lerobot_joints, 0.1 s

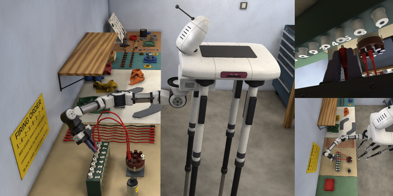R joints 2 87 -78 60 123 -105 -95, 687 353 166, -61 23 -76, -34 -94 -1, 12. Torso joints 666. Base. Camera 344 1630 1202, 4 -87 -49, -100 -5 0
{"j1.pos": 2.1, "j2.pos": 87.2, "j3.pos": -78.1, "j4.pos": 60.3, "j5.pos": 122.7, "j6.pos": -104.7, "j7.pos": -94.5, "grip.pos": 11, "t1.pos": 665.8, "forward.pos": 0.0, "left.pos": 0.0, "turn_left.pos": 0.0}

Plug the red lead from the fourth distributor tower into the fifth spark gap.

{"j1.pos": 2.1, "j2.pos": 87.2, "j3.pos": -78.1, "j4.pos": 60.2, "j5.pos": 122.7, "j6.pos": -104.7, "j7.pos": -94.5, "grip.pos": 0, "t1.pos": 665.8, "forward.pos": 0.0, "left.pos": 0.0, "turn_left.pos": 0.0}
